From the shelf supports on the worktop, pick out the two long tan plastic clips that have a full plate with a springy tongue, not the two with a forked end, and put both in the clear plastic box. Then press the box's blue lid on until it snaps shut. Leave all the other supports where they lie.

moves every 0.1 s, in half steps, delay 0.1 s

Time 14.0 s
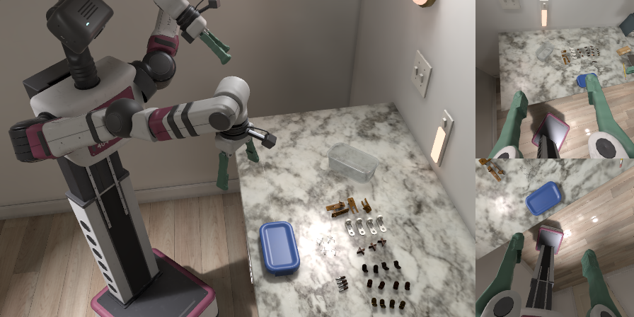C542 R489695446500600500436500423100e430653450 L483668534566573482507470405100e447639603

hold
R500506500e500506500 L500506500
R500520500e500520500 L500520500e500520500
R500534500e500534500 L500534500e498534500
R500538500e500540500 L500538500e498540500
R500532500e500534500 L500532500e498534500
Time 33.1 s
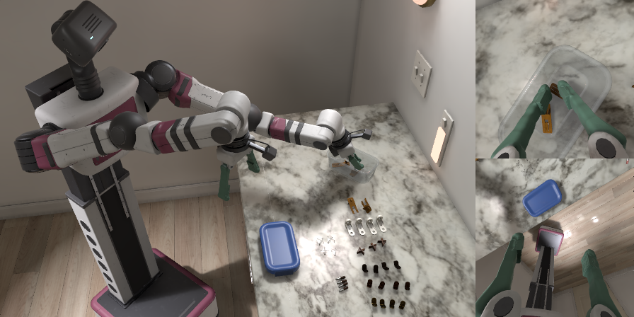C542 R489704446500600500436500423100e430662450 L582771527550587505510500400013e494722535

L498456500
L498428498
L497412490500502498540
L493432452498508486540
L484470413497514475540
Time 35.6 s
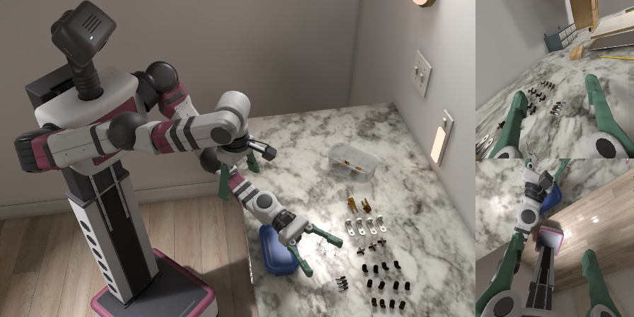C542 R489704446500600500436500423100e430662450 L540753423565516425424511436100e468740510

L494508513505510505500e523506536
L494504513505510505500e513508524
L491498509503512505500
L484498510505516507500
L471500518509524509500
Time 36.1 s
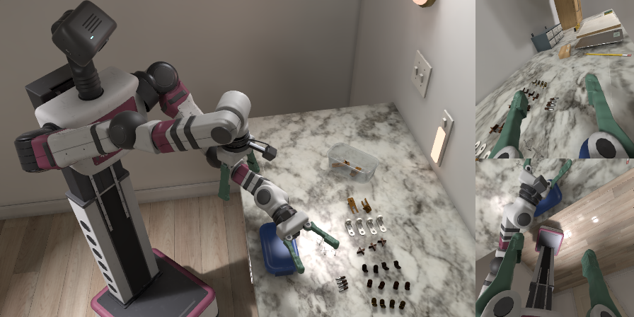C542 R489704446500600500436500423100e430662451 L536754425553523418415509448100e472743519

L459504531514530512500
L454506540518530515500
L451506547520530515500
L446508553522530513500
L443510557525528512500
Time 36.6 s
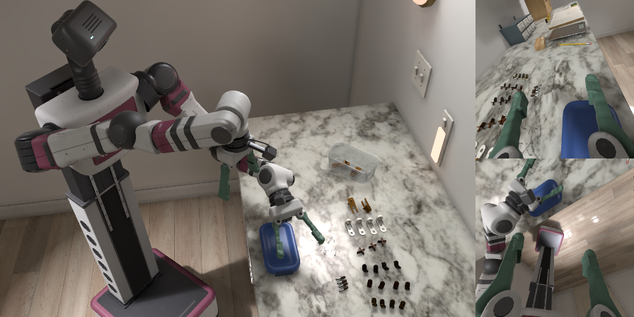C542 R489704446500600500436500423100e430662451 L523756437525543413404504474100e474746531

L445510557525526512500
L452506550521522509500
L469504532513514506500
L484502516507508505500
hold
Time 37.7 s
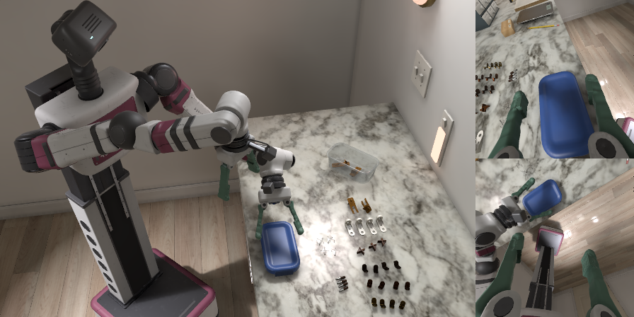C542 R489704446500600500436500423100e430662451 L513760447507558419400500491100e475748537

L500538500
L500532500500500498500
L500524500
L498514500
L500506500500500500490
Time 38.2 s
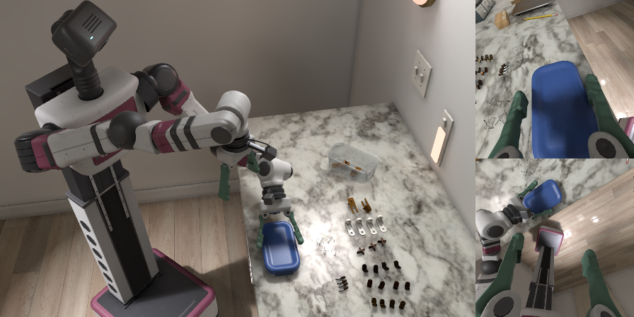C542 R489704446500600500436500423100e430662451 L513769447508558419400500491100e472750537

L500502500
L500502500
hold
hold
hold
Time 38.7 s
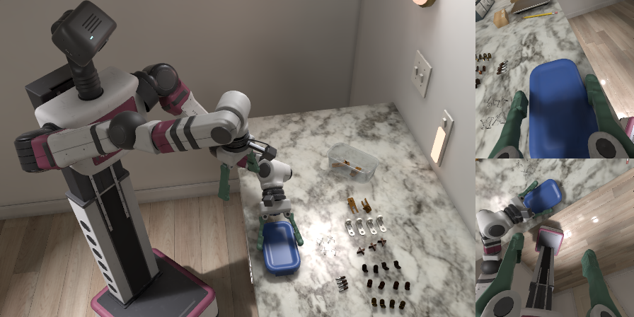C542 R489704446500600500436500423100e430662451 L513770447508557418400500491097e472750537

hold
hold
L500500500500500500492
hold
hold
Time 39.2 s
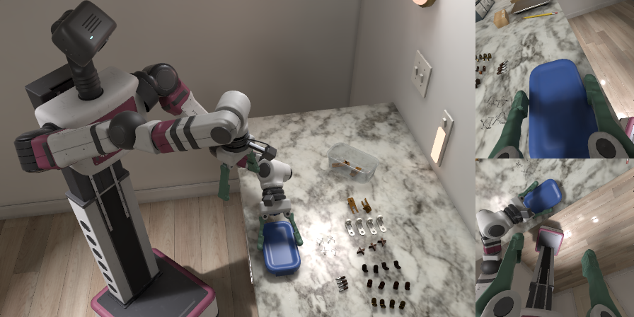C542 R489704446500600500436500423100e430662451 L513770447508557418400500491096e472750537

L500480502
L503458507500498500500
L521444523500492500500
L540444544500488500500
L554460562500484500500
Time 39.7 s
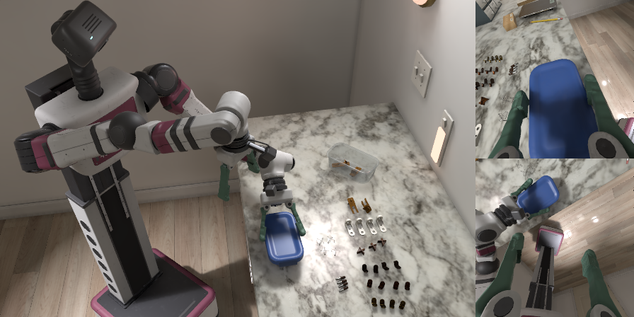C542 R489704446500600500436500423100e430662451 L518759452512558419401500485096e477747542

L564478574498480500500
L568488578498478500500
L568490576500478500500
L568490576500478500500
L568490576500478498500
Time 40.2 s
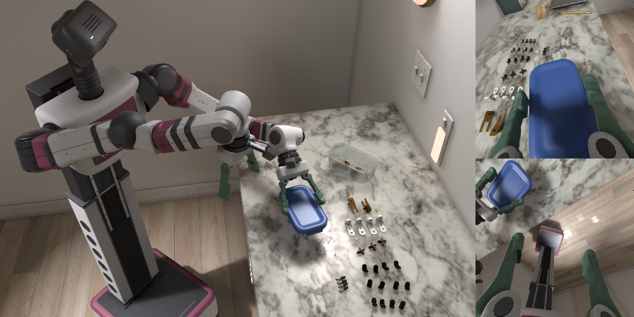C542 R489704446500600500436500423100e430662451 L536755474527557423406499466096e482740558

L568490578500478498500
L568490578500478500500
L566490578500478500500
L566490578500478500500
L568490578500478498500
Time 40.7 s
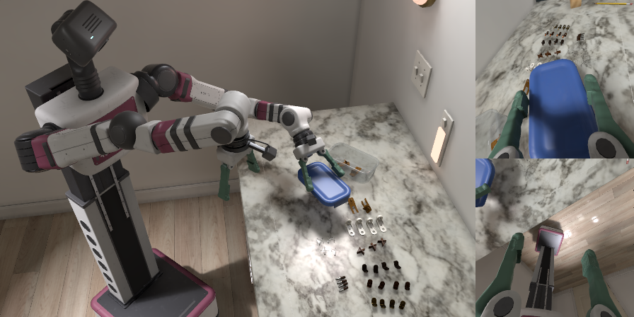C542 R489704446500600500436500423100e430662451 L554752495542557430414499448096e485732571

L568490576500478498500
L566490576500478500500
L566488578500478500500
L566488576502478498500
L562490572502478498500
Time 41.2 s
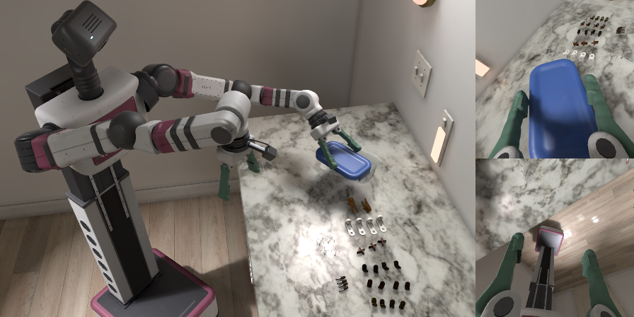C542 R489704446500600500436500423100e430662451 L570750515554557438425499434096e487726575

L547492555500482500500
L531496537500488500500
L516498516
hold
hold
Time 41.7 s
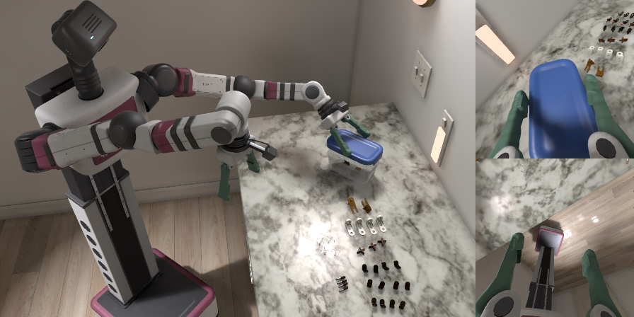C542 R489704446500600500436500423100e430662451 L580748526561557445433500426096e490722575

hold
hold
L499506504493500503500
L499514508485500504500
L497518508483500506500
L497518506485500506500
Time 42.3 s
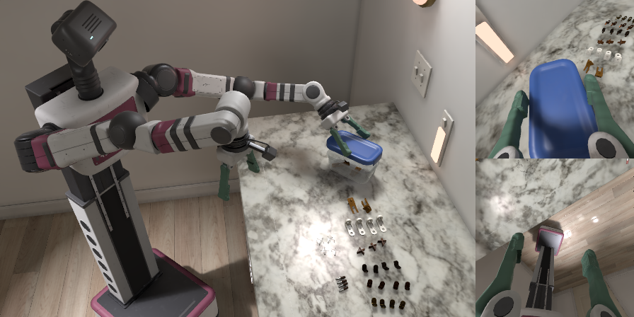C542 R489704446500600500436500423100e430662451 L580750527560555441433493426096e489723574

L500516502492500503500
L500516500
L501510496
L503504494
L505500495
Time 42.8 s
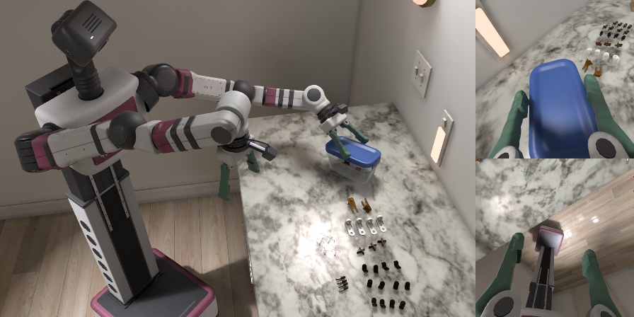C542 R489704446500600500436500423100e430662451 L580754527559553438433488426096e489725572

L507500495
L507504495503500505500
L505508495507500507500
L505510495509500509500
L503510496509500509500
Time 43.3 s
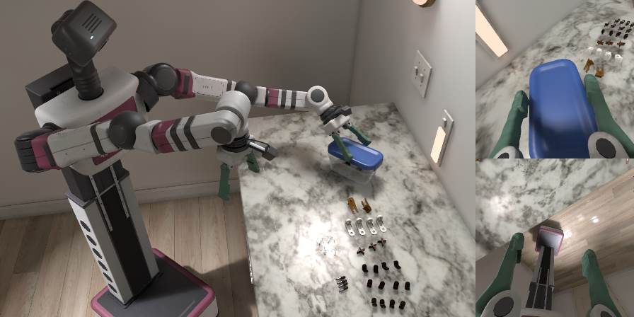C542 R489704446500600500436500423100e430662451 L582755526556557440434488426096e492722567

L498506500
L495502503
L493498503
L492498497
L491500495
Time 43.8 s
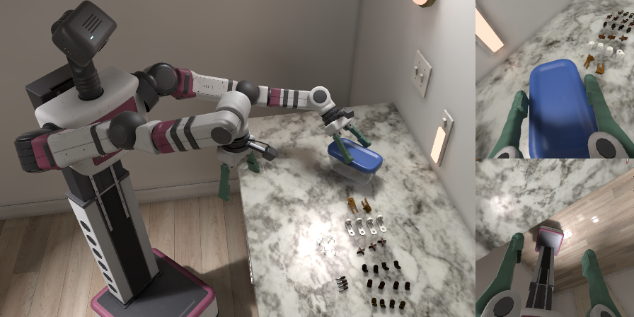C542 R489704446500600500436500423100e430662451 L581757526555560442434488426096e492722568

L491500495
L491502495505500495500
L490504497508500489500
L490504499506500485500
L490506499506502485500
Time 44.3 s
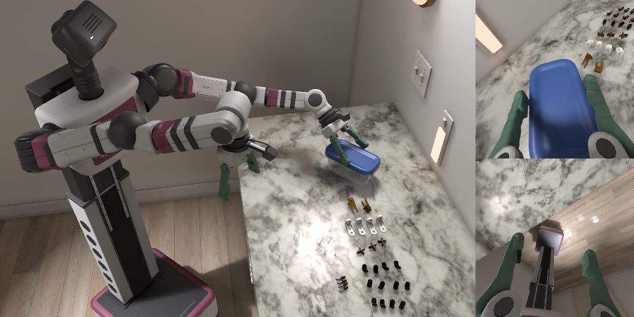C542 R489704446500600500436500423100e430662451 L579757524558559444434495425096e489726572

L492510499
L496512499
L500508500
hold
hold
